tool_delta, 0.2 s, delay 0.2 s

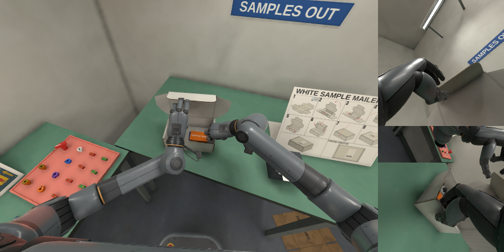R 119 579 416, -2 91 41, -99 -6 9, 11, tips 16 35 123, 25 62 125, 6 62 125, -13 42 56. L -16 410 443, 11 17 98, -2 99 -17, 27, tips 16 -24 124, 26 -69 124, 6 -66 124, -13 -40 67. Base. Head 3 50. Camera 647, 0 77 64, 100 0 0

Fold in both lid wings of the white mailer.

R499501498500500500517t500490500i501507500m500508500r500498509 L413499487497501499501t500499500i500500500m500498500r500500500 B500500500
